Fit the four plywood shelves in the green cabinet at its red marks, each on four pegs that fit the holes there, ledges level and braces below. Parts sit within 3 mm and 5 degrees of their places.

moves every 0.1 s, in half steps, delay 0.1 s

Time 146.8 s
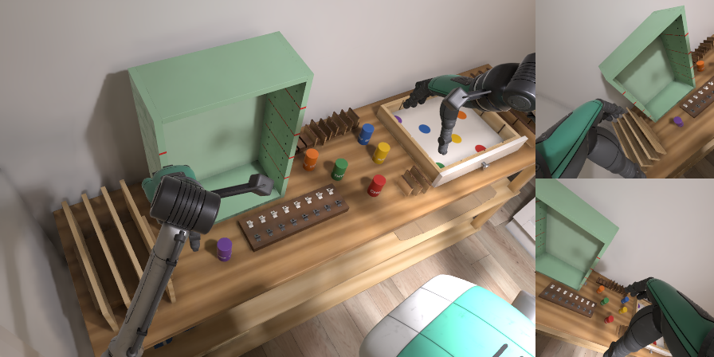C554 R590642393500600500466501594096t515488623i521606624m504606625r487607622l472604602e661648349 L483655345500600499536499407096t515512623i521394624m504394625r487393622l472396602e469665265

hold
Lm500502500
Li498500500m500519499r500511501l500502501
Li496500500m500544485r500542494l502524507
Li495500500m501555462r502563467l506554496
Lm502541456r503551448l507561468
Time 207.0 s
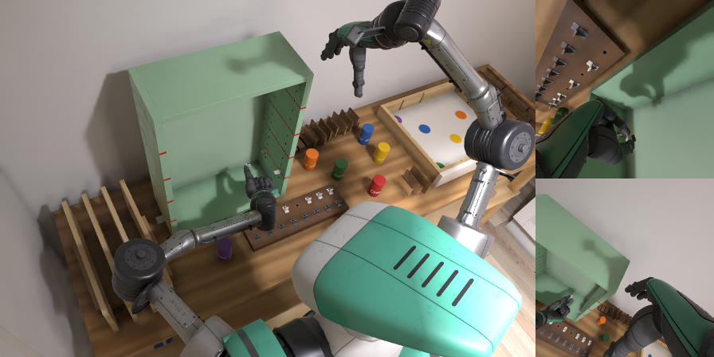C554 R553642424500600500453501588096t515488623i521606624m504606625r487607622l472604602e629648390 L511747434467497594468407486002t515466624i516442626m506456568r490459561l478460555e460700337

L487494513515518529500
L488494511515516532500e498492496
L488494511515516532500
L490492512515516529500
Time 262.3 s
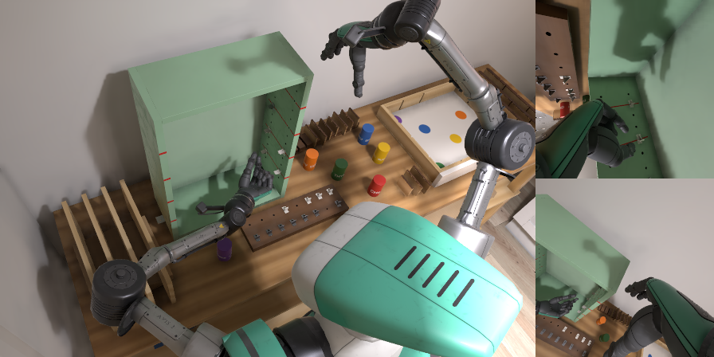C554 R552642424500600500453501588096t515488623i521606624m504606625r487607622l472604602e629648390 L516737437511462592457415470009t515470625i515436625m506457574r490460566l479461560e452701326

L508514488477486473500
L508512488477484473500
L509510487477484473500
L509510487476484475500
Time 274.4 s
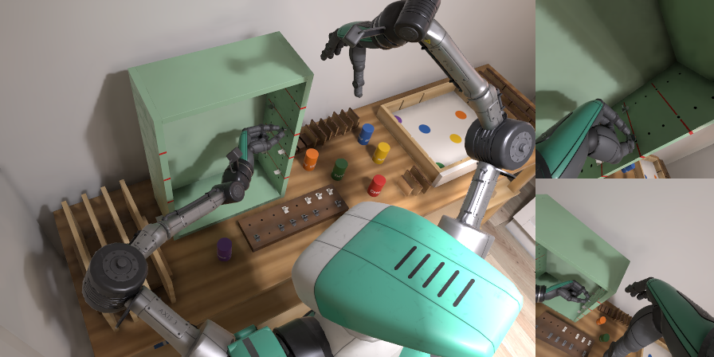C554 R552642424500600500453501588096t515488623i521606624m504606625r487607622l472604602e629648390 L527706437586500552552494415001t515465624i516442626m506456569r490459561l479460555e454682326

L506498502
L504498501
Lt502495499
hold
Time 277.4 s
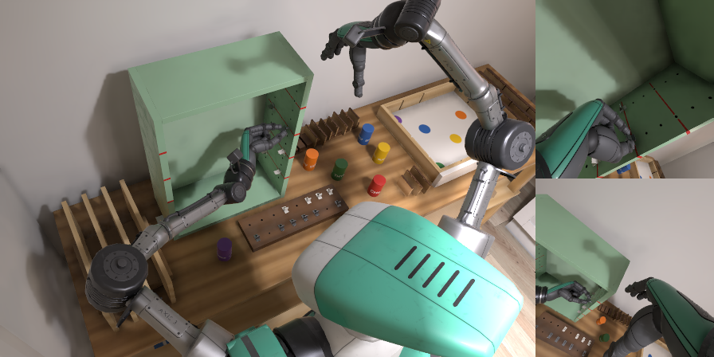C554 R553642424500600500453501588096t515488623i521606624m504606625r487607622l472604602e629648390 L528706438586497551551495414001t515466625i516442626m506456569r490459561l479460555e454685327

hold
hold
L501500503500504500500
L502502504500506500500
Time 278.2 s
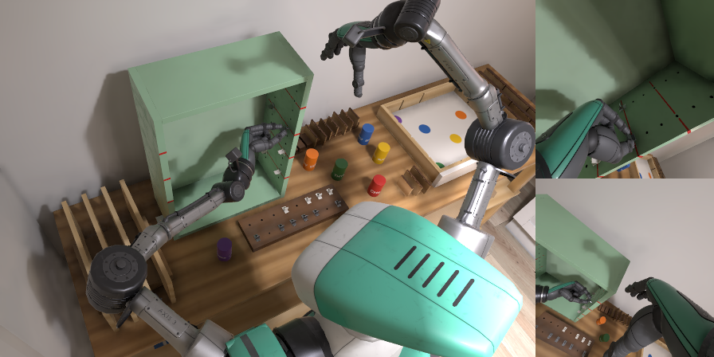C554 R552642424500600500453501588096t515488623i521606624m504606625r487607622l472604602e629648390 L528706439587497549548495413001t515465624i516441626m506456569r490459561l479460555e454687327

L502500501
L500502500
L500500500
L501498498
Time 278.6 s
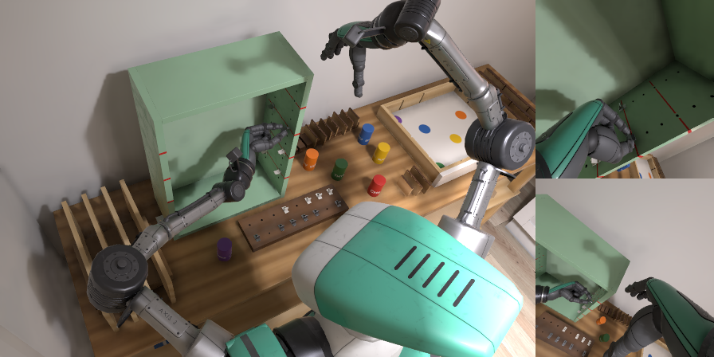C554 R552642424500600500453501588096t515488623i521606624m504606625r487607622l472604602e629648390 L528707439587497549549495413001t515465624i516441626m506456569r490459561l479460555e454687327

hold
hold
hold
L498500499
L497498498
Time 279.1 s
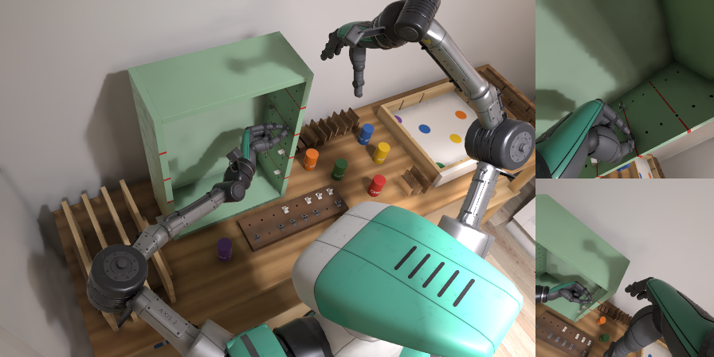C554 R552642424500600500453501588096t515488623i521606624m504606625r487607622l472604602e629648390 L529707439587497549549495413001t515465624i516441626m506456569r490459561l479460555e454687327

L497498498
L498496496
L499498497
hold
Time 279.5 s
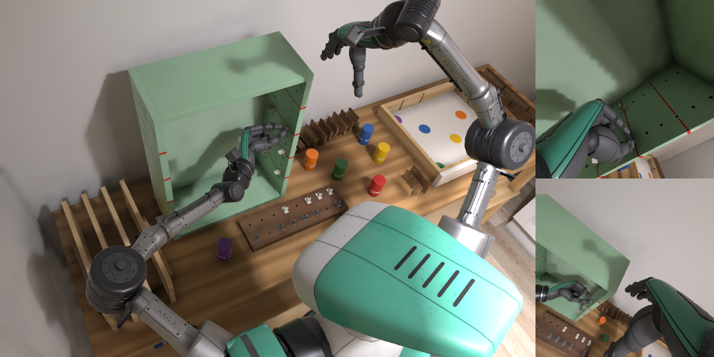C554 R552642424500600500453501588096t515488623i521606624m504606625r487607622l472604602e629648390 L528706438587497549549495413001t515465624i516441626m506456569r490459561l479460555e454687326

hold
L504500501502496501500
L506502502503490502500
hold
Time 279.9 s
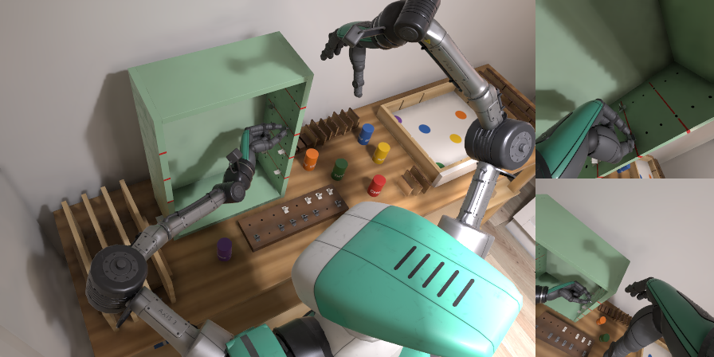C554 R552642424500600500453501588096t515488623i521606624m504606625r487607622l472604602e629648390 L528706438586497550550496414001t515465624i516441626m506456569r490459561l479460555e454686327

hold
L502500501
hold
L502500501
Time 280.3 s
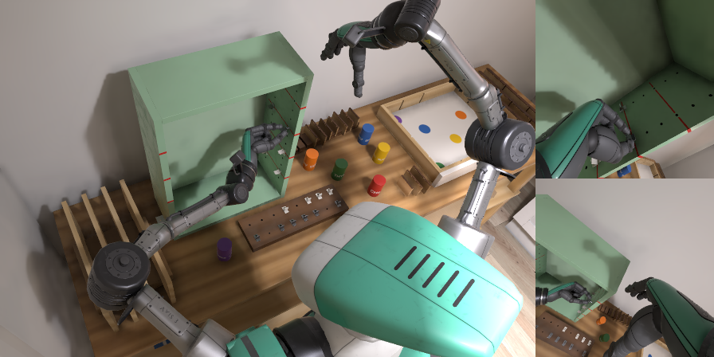C554 R552642424500600500453501588096t515488623i521606624m504606625r487607622l472604602e629648390 L529707439585497552552497415001t515464624i516441626m506456569r490459561l479460555e455685328

L502500501
hold
L503500499
hold
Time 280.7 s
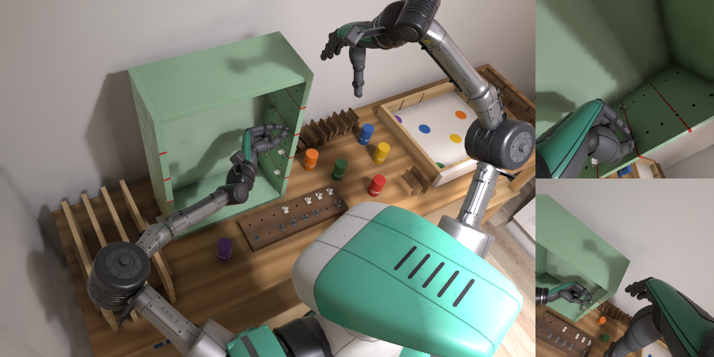C554 R552642424500600500453501588096t515488623i521606624m504606625r487607622l472604602e629648390 L529707439585497552552497415001t515464624i516441626m506456569r490459561l479460555e455685328

L502498501
hold
Lt500496499i501506498
hold
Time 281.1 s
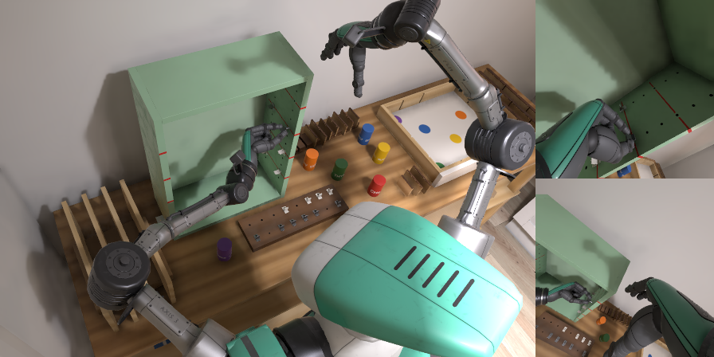C554 R552642424500600500453501588096t515488623i521606624m504606625r487607622l472604602e629648390 L529707439585497552552497415001t515464624i516441626m506456569r490459561l479460555e455685328

hold
L500500500
L497500498
L498498496
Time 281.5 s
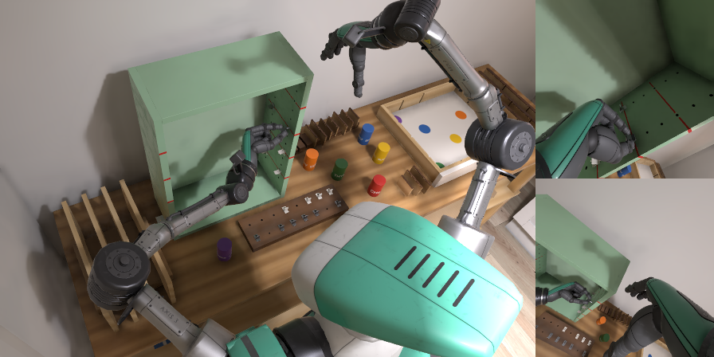C554 R552642424500600500453501588096t515488623i521606624m504606625r487607622l472604602e629648390 L529707439585497552552497415001t515465624i516442626m506456569r490459561l479460555e455685328

L499496494
L498496496
hold
hold
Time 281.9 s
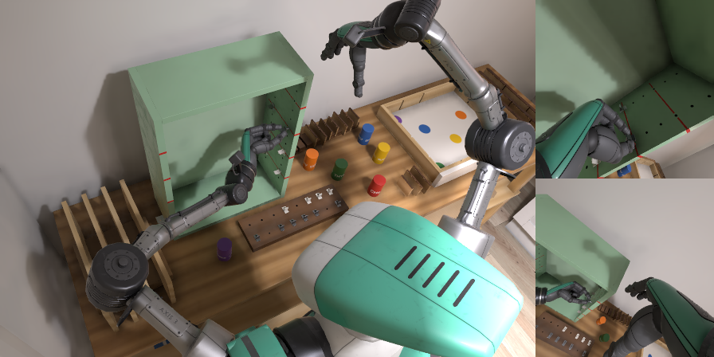C554 R553642424500600500453501588096t515488623i521606624m504606625r487607622l472604602e629648390 L528706438585497552552497415001t515465625i516442626m506456569r490459561l479460555e455684327

hold
hold
hold
L498500499
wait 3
L503498502497500501500
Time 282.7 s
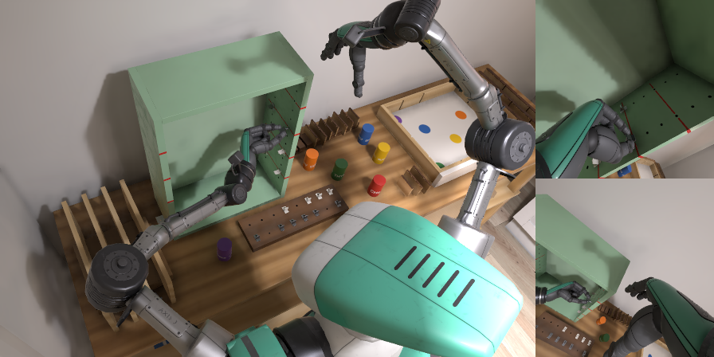C554 R552642424500600500453501588096t515488623i521606624m504606625r487607622l472604602e629648390 L528706438585497552552497415001t515465625i516442626m506456569r490459561l479460555e454685327

L505498503494500501500
L505500503
L502502504
hold
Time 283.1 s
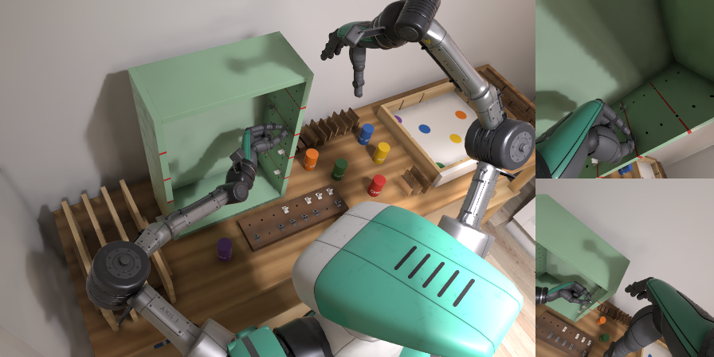C554 R553642424500600500453501588096t515488623i521606624m504606625r487607622l472604602e629648390 L529706439585499552552495415001t515465625i516442626m506456569r490459561l479460555e455683327

L501500498
L501498498
hold
hold
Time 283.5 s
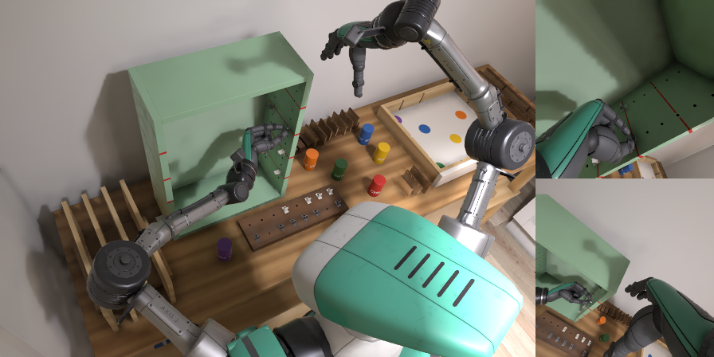C554 R552642424500600500453501588096t515488623i521606624m504606625r487607622l472604602e629648390 L529707439585499552552495415001t515465625i516442626m506456569r490459561l479460555e455683328

L501500503
L502500501
hold
hold
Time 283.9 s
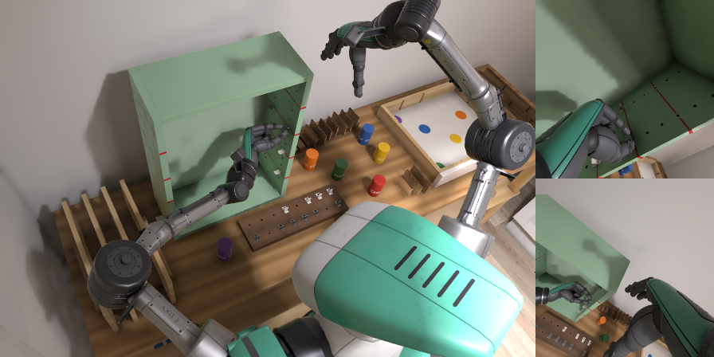C554 R552642424500600500453501588096t515488623i521606624m504606625r487607622l472604602e629648390 L529707439585499552552495415001t515465625i516442626m506456569r490459561l479460555e456683328

hold
L504498501497500505500
L508496503493500510500
L509496504
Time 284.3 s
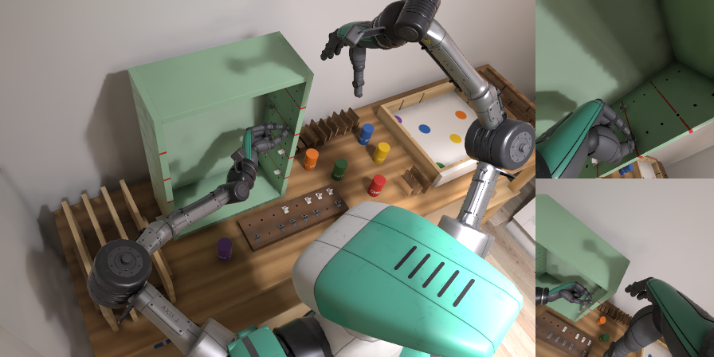C554 R552642424500600500453501588096t515488623i521606624m504606625r487607622l472604602e629648390 L529707439585501552552495415001t515465625i516442626m506456569r490459561l479460555e456682328

L507498504
L505500503
hold
Lt501495499i500504499
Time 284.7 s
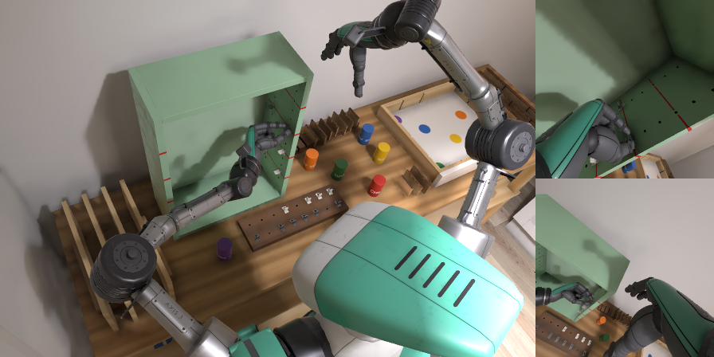C554 R552642424500600500453501588096t515488623i521606624m504606625r487607622l472604602e629648390 L531706440585504552553495415001t515466625i516442626m506456569r490459561l479460555e458679329

L503498499
hold
hold
Lt501496499i501503499
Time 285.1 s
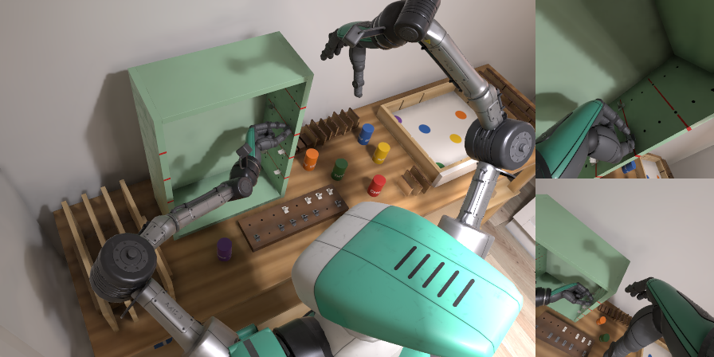C554 R552642424500600500453501588096t515488623i521606624m504606625r487607622l472604602e629648390 L531706440585504552553495415002t515466625i516441626m506456569r490459561l479460555e458678329

Lt500499500i500501500
Lt500501500i500499500
L502500501t500502500i500499500
Lt500502500i500498500
Lt500503500i499497500
Lt500505500i499495500m500500501r500500501l500500501
Lt500505500m500500502r500500502l500500502
Lt500504500m500501503r500501503
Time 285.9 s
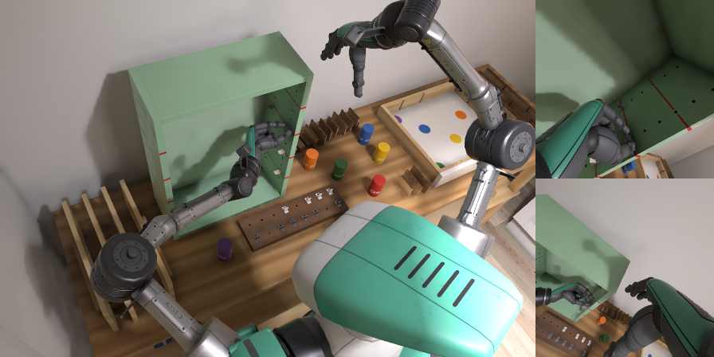C554 R552642424500600500453501588096t515488623i521606624m504606625r487607622l472604602e629648390 L531706440585504552553495415006t515469625i515438626m506456569r490459561l479460555e458678329

Lt500503500m500501503r500501503l500500502
Lm500500502r500501503
L493498496m500500502
L487498491m500499502l500501501
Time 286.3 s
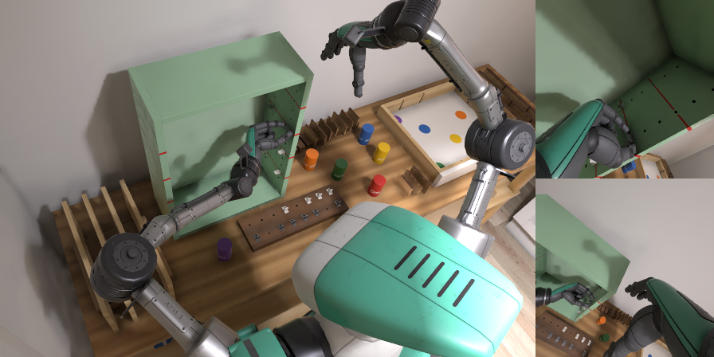C554 R552642424500600500453501588096t515488623i521606624m504606625r487607622l472604602e629648390 L531706440585504552553495415011t515472624i515436626m506457572r490460565l478460558e458678329

L477500487t500498500
L469500482
L457500474501502503500l501500501
L452500468500504507500
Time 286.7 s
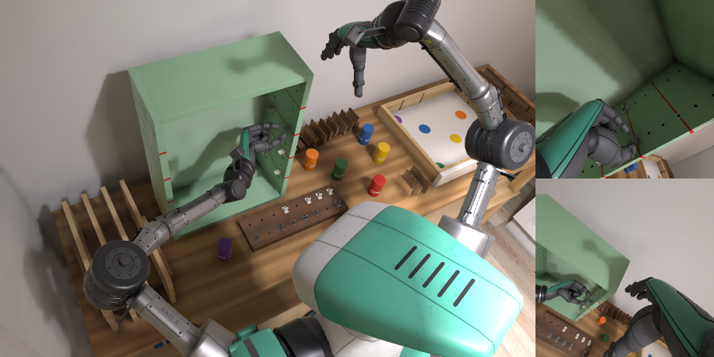C554 R553642424500600500453501588096t515488623i521606624m504606625r487607622l472604602e629648390 L526706437585504552553495415011t515472625i515435626m506456574r490460566l478461559e455680325

L465506470502510518500
L484512473503514528500
L499516476502516533500l500501500
L507516478502518533500
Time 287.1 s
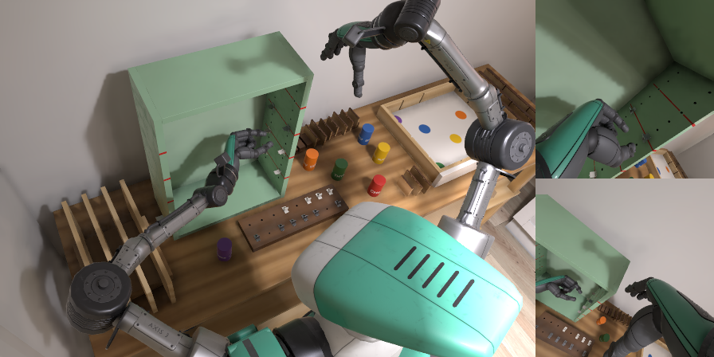C554 R552642424500600500453501588096t515488623i521606624m504606625r487607622l472604602e629648390 L519708431587515547547502412010t515471624i515435626m506456574r490460566l479460559e449682316

L512520479501520532500
L512522479501520532500
L512522479501520532500
L513522480502520530500
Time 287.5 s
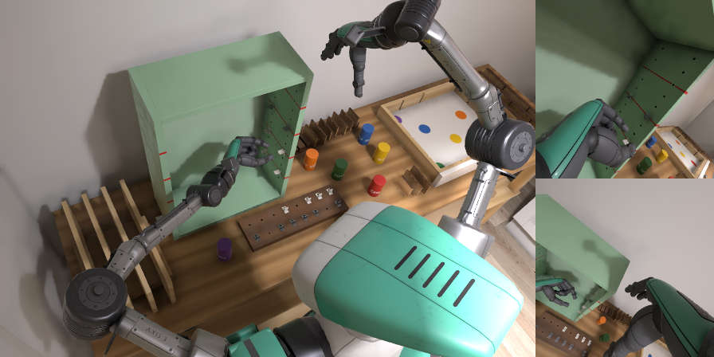C554 R552642424500600500453501588096t515488623i521606624m504606625r487607622l472604602e629648390 L521714425587536535532513406010t515471625i515435626m506456574r490460566l479461559e448682314

L515524481502520530500
L512526482502522530500
L512526482502524530500
L509528482503524528500
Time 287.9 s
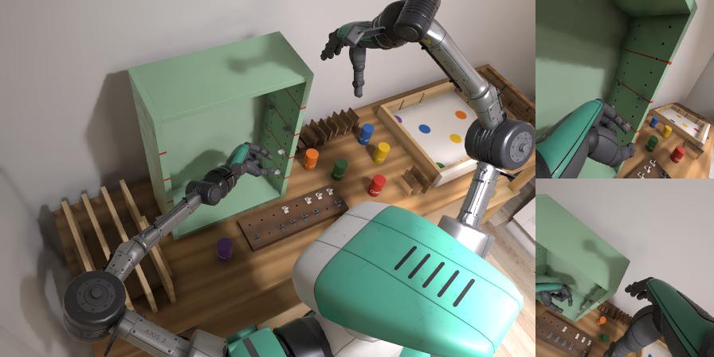C554 R553642424500600500453501588096t515488623i521606624m504606625r487607622l472604602e629648390 L523720421581555522514519403010t515471625i515435626m506456574r490460566l479461559e448684314

L508528481504524527500
L506530480504524527500
L505530482502526526500
L504530483502528526500
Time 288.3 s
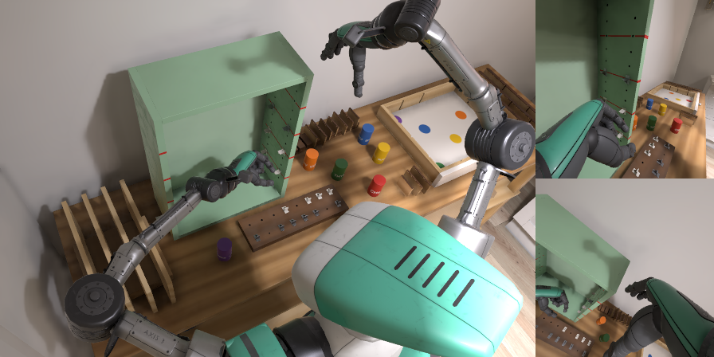C554 R552642424500600500453501588096t515488623i521606624m504606625r487607622l472604602e629648390 L525727416571570510492522403010t515471625i515435626m506456574r490460566l479461559e447690315

L499532483503528524500
L497532483503528524500
L497534483505528522500
L495534482505530522500
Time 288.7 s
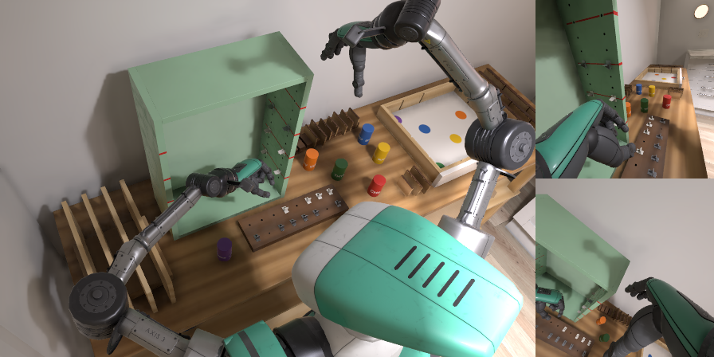C554 R552642424500600500453501588096t515488623i521606624m504606625r487607622l472604602e629648390 L524734412557582498467520408010t515471625i515435626m506456574r490460566l479461559e448694317

L493534481503530521500
L491534485504530519500
L491538485504530519500
L489538483504532519500e507506514
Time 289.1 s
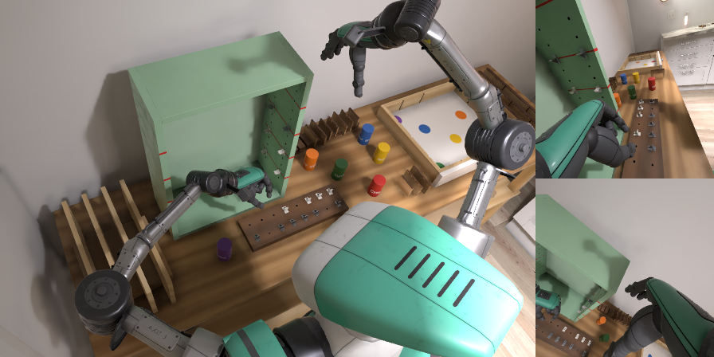C554 R552642424500600500453501588096t515488623i521606624m504606625r487607622l472604602e629648390 L522743408542590489445516418010t515471625i515435626m506456574r490460566l479461559e449697320

L491540482504532519500e507504514
L492540483505530518500e507506514
L494540484505530518500
L494540484504528515500
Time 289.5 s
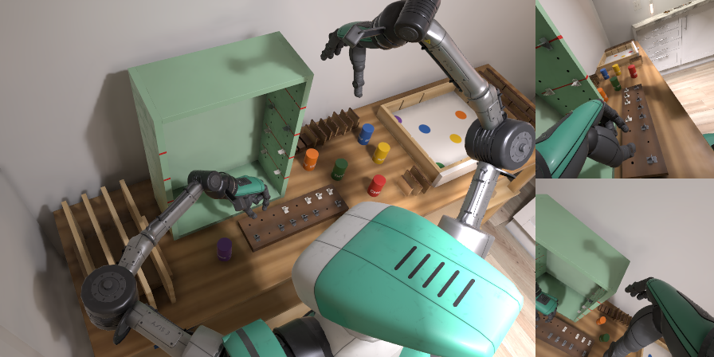C554 R552642424500600500453501588096t515488623i521606624m504606625r487607622l472604602e629648390 L519752404526595484425509434010t515471625i515435626m506456574r490460566l479461559e450699323

L498544484504520512500
L503546485502512508500
L504538491501506503500
L504526493
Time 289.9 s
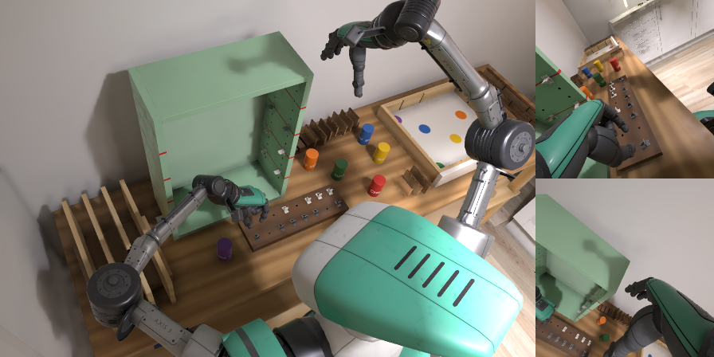C554 R552642424500600500453501588096t515488623i521606624m504606625r487607622l472604602e629648390 L518761401514598483415503447010t515471625i515435626m506456574r490460566l479461559e452702325

L502512497
hold
hold
hold
L503514495500498500500
